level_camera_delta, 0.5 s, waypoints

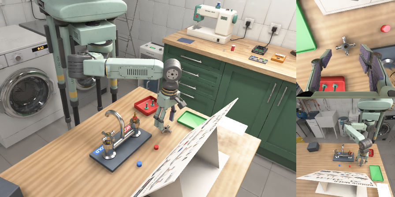R 111 629 756, 0 100 -1, -73 -1 -68, 69. Base. Camera 681, 3 56 83, 100 -6 0

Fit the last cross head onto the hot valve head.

R501532500500501500500 B500500500
